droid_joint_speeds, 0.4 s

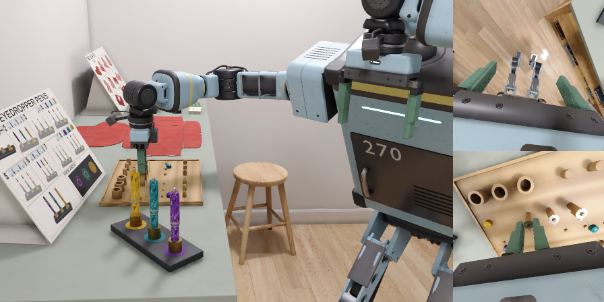R joints 8 83 22 92 83 -91 41, 392 -617 64, 1 -1 -100, -66 -75 0, 17. L joints 149 21 -82 108 -57 98 -89, 363 41 326, 0 0 -100, 0 -100 0, 110. Torso joints 381. Base. Camera 1083 393 526, -68 -66 -32, -71 71 2

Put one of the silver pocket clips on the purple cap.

[0.03, 0.01, 0.08, 0.01, 0.01, -0.11, 0.00, 0.88, 0.00, 0.00, 0.00, 0.00, 0.00, 0.00, 0.00, 0.00, 0.000, 0.000, 0.000, 0.000]
